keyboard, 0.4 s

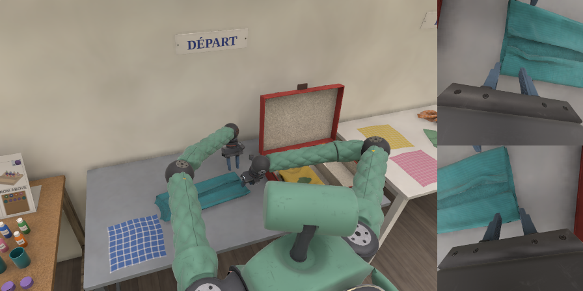R 165 1128 1108, -22 93 31, 90 7 44, 38. L 100 1126 1231, 10 92 -37, -91 -7 -41, 39. Base. Camera 1192, 1 62 78, 100 -1 0

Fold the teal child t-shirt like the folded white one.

R> a1 f9 w1 L> d3 f9 s1
